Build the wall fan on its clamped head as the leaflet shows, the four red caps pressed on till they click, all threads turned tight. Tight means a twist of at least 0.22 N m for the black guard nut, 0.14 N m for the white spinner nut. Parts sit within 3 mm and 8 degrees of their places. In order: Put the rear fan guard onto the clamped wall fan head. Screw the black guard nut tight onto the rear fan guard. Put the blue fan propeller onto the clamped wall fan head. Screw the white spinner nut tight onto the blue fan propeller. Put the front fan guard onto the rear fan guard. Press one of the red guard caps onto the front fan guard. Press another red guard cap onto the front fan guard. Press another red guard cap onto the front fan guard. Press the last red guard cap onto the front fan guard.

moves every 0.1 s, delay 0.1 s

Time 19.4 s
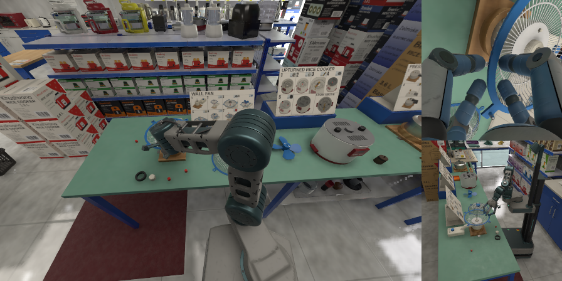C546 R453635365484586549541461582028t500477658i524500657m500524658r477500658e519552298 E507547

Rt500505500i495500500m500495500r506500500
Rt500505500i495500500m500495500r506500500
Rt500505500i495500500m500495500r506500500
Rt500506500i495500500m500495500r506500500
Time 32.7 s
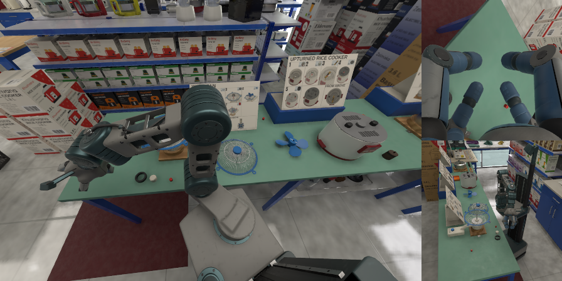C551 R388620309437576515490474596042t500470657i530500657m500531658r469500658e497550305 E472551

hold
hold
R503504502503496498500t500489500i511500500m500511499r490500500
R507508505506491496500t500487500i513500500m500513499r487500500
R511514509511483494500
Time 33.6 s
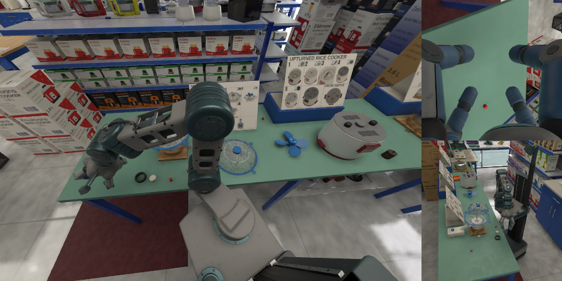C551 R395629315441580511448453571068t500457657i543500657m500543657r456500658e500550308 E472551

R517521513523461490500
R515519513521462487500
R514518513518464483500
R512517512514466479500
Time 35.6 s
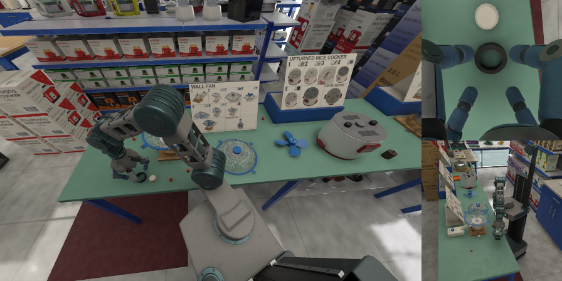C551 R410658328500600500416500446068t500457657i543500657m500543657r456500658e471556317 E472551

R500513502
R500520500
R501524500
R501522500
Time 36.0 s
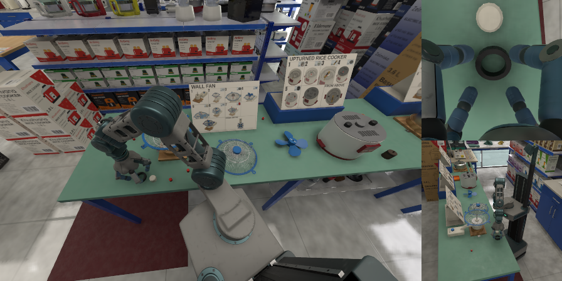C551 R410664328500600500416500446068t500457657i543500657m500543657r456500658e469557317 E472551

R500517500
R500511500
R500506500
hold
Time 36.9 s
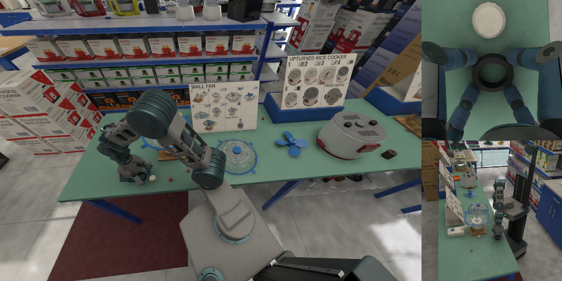C551 R410670328500600500416500446052t500465658i536500658m500536658r465500658e465559318 E472551

Rt500505498i491500497m500491497r509500497
Rt500511495i483500492m500481492r517500492
Rt500515493i476500489m500475489r523500489
Ri477500490
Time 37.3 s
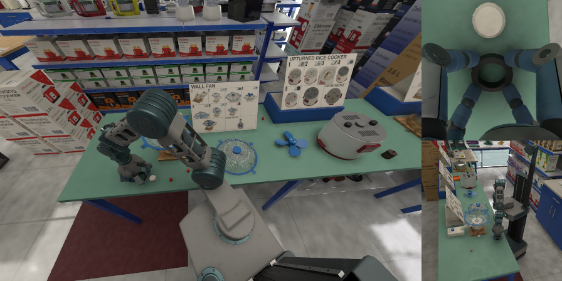C551 R410670328500600500416500446050t500466657i535500658m500535658r466500658e466559318 E472551

R500499500m500477490
R500497500t500514495
R500493500
R500487500
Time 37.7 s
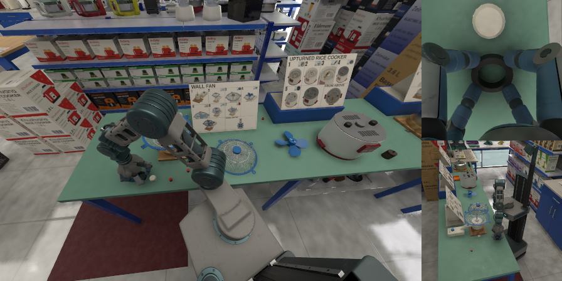C551 R410669328500600500416500446049t500466656i534500657m500534657r466500657e466559318 E472551

R500482500
R502476498500498500500
R505470495500496500500
R510464491500491500500
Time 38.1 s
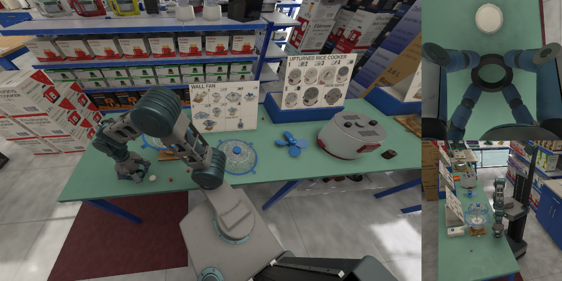C551 R411662328500600500417500445049t500466656i534500657m500534657r466500657e470557317 E472551

R516460489500486500500
R523455492500479499500
R528451497500473499500
R530450507500468499500
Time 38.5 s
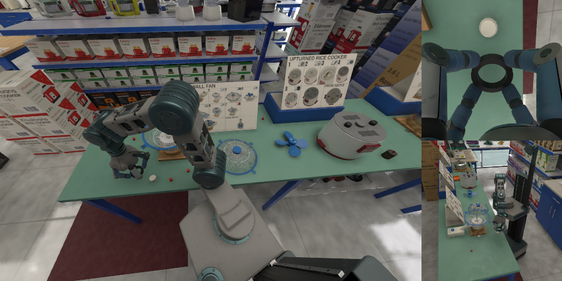C551 R417645324499600500429500429049t500466656i534500657m500534657r466500657e483552315 E472551

R530453517499465499500
R529458530499463499500
R526464540500462499500
R523471548500461499500
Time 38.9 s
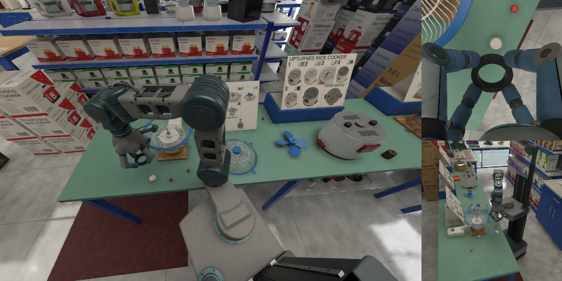C551 R431623333499600500479500402049t500466656i534500657m500534657r466500657e502550317 E472551

R521479554500462499500
R520487558500465500500
R519493558500468500500
R517502551500472500500
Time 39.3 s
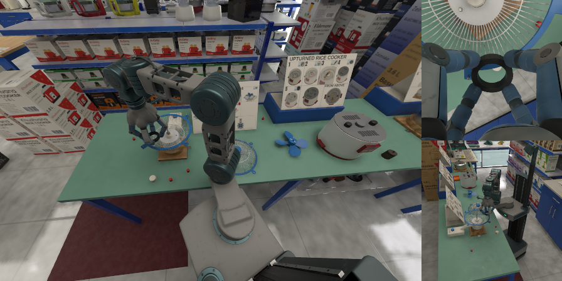C551 R440615356500600499532499405049t500466656i534500657m500534657r466500657e503551324 E472551

R513511542501477500500
R509521529501484500500
R506527518501491500500
R503529508501496500500
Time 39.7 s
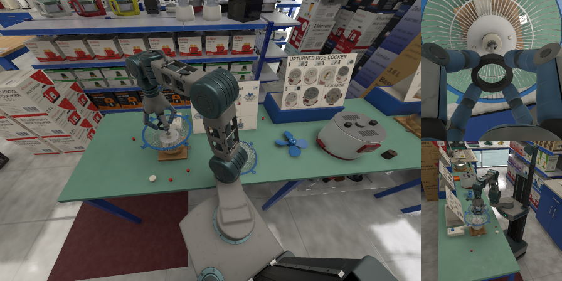C551 R445619371500600499558499418049t500466656i534500657m500534657r466500657e503552329 E472551

R501525502
R500518499
R500511500
R500506500
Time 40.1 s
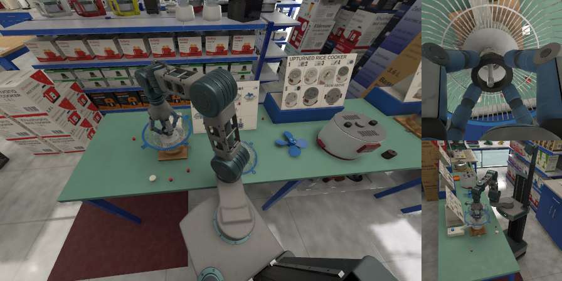C551 R446630373500600500561500421049t500466656i534500657m500534657r466500657e502553331 E472551

hold
hold
hold
R499500501500495500500
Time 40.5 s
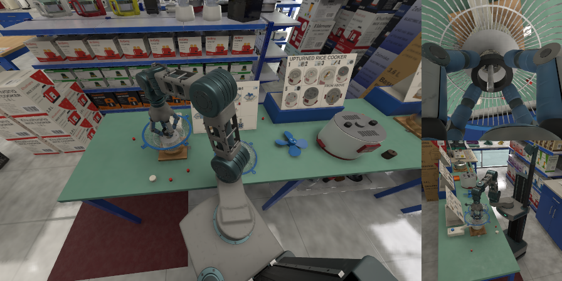C551 R446631373500600500561500420049t500466656i534500657m500534657r466500657e502553331 E472551

R499502502500491500500
R500504501500493500500
R500506500
R500509500
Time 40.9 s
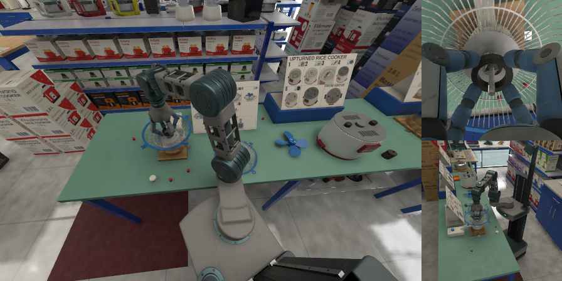C551 R445633373500600500567500426049t500466656i534500657m500534657r466500657e502553331 E472551

R500510500t500513496m501476490
R500509500
R500507500
R500505500
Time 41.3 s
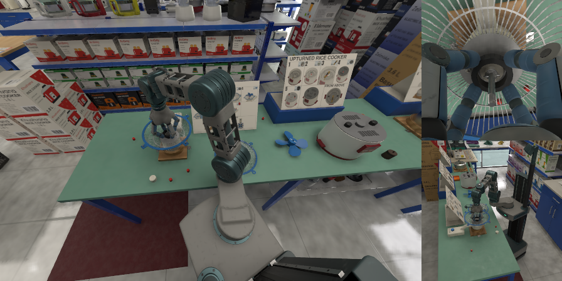C551 R445637373500600500567500426049t500466657i534500657m500534657r466500657e501554332 E472551

R501503500
R501502500
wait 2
R500502500500512500500
R500502500500527500500
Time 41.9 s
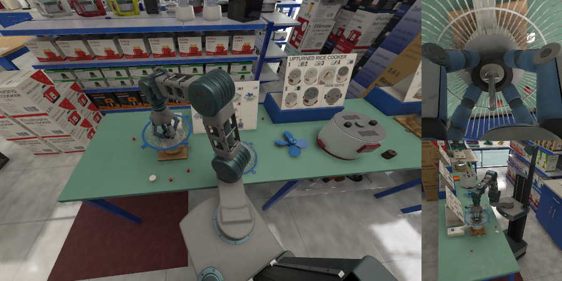C551 R445637374500600500566500425049t500466657i534500657m500534657r466500657e501554332 E472551

R500502500500541500500
R500502500500551500500
R500502500500556500500m501477490
R500502499500557500500m501477490
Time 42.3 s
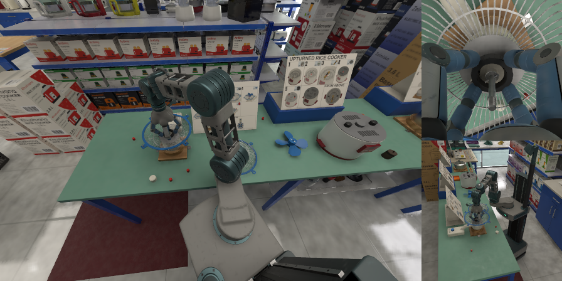C551 R445637374500600500519500402049t500466657i534500657m500534657r466500657e500553331 E472551

R500501499500556500500m501477490
R500501500500556500500
R500501500500557500500m501477490
R500501500500557500500m501477490
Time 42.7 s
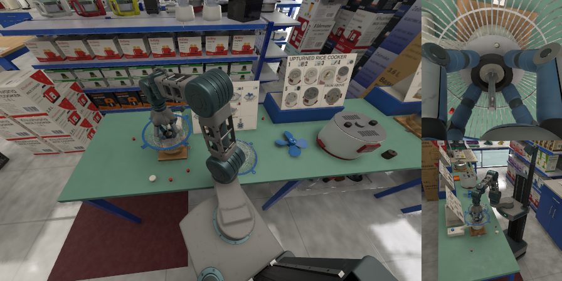C551 R445637374499600500441500419049t500466657i534500657m500534657r466500657e499552330 E472551

R500501500500556500500m501477490
R500501500499556500500m501477490
R500501500499556500500m501477490e497500499
R500501500500556500500m501477490
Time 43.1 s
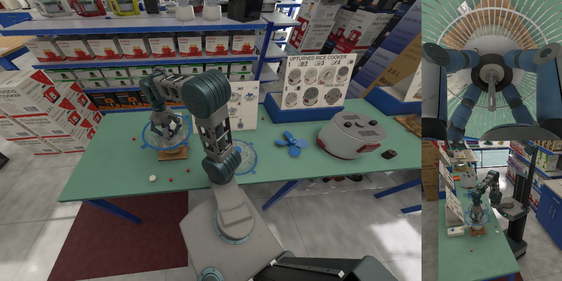C551 R445637374499600500400499500049t500466657i534500657m500534657r466500657e497552328 E472551

R500501500500556500500m501477490
R500501500500556500500m501477490
R500501500500556500500m501477490
R500501500500556500500m501477490
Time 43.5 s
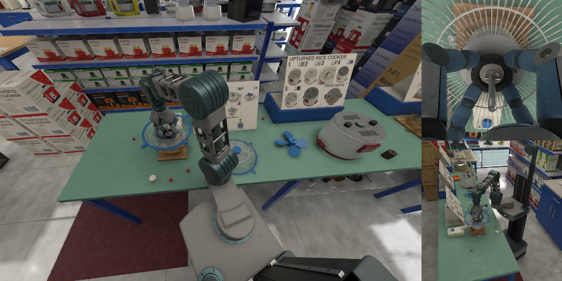C551 R445637374500600501433499574049t500466657i534500657m500534657r466500657e495551325 E472551

R500501500500556500500m501477490
R500501500500555500500m501476490
R500501500500555500500m501477490
R500501500500556500500m501477490
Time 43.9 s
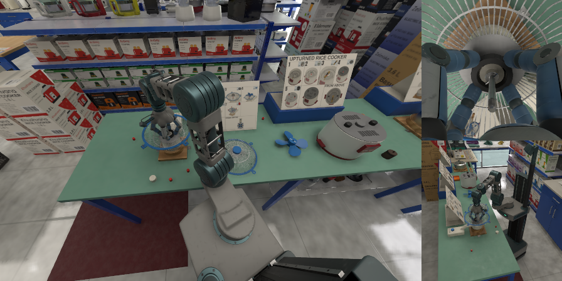C551 R445637374500600501498499600049t500466657i534500657m500534657r466500657e493551324 E472551

R500501500500556500500m502477490
R500501500500556500500m502477490
R500501500500556500500m502477490
R500501500500556500500m502477490
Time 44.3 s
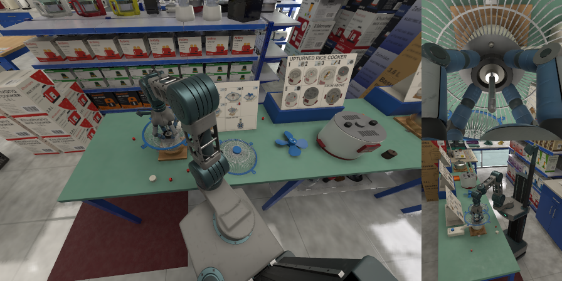C551 R445638374500600500573500569049t500466657i534500657m500534657r466500657e490551321 E472551

R500501500500556500500m502477490
R500501500500556500500m502477490
R500501500500556500500m502477490e495500496
R500501500500554500500m502477490
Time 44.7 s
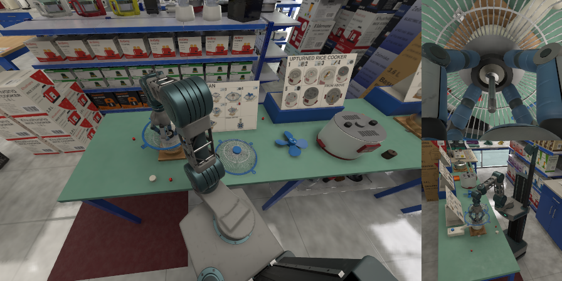C551 R445638374500600500600500493049t500466657i534500657m500534657r466500657e486551318 E472551

R500501500500545500500m502477490
R500501500500534500500m502477490
R500501500500519500500m502477490
Rm502477490
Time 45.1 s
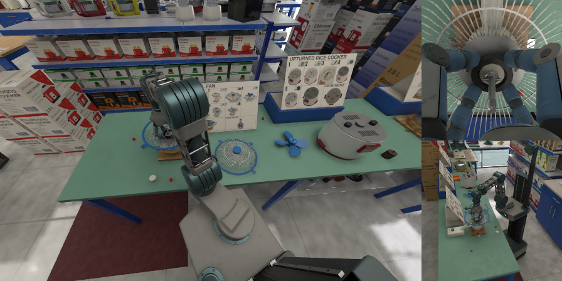C551 R445638374500600500574500432049t500466657i534500657m500534657r466500657e484551317 E472551

Rm502477490
Rm502477490
Rt500510497i483500494m501482493r517500494
R500500500t500503499i494500498m500494498r506500498
R500499500t500499500i501500500m500501500r499500500
Rt500497500i503500500m500503500r497500500
R500498499500498500500t500495500i505500500m500505500r495500500
R500498500500487500500t500492500i507500500m500507500r492500500
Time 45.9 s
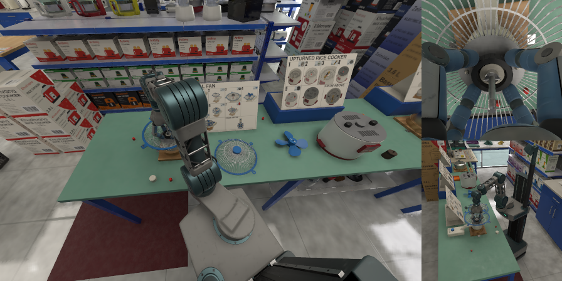C551 R445638373500600500570500429055t500463657i537500657m500537657r464500657e484551317 E472551

R500498500500474500500t500495500i505500500r494500500
R501499501500460500500m500503500
R501499501500450500500
R500499500500446500500
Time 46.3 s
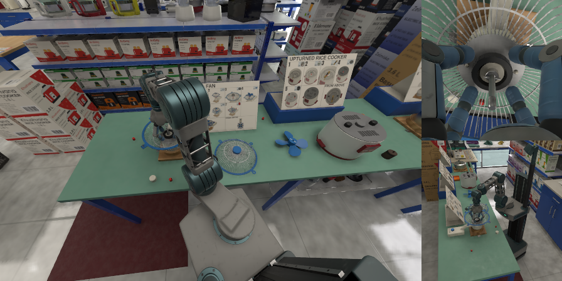C551 R445637374500600500594500466067t500457657i543500657m500543657r457500658e486551318 E472551

R500499500500445500500
R500500500500445500500
R500500500500445500500
R500500500500445500500
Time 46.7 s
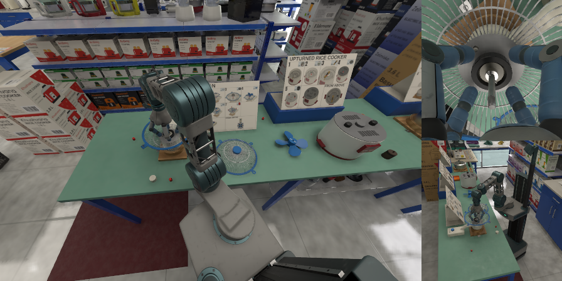C551 R445637374500600500593500536067t500457657i543500657m500543657r457500658e488551320 E472551

R500500500499445500500
R501500500499445500500
R500500500500445501500
R500500500500445501500
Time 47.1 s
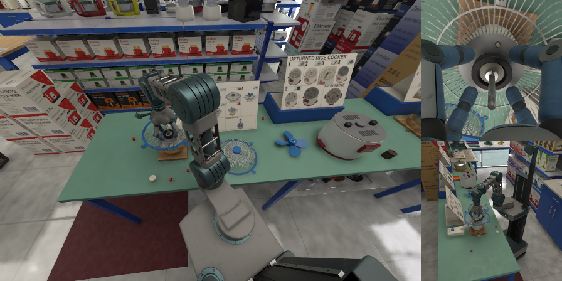C551 R445637374500600500537500593067t500457657i543500657m500543657r457500658e491551322 E472551

R500500500500445500500e508501509
R500500501500445500500
R500500501500445500500
R500500500500445500500
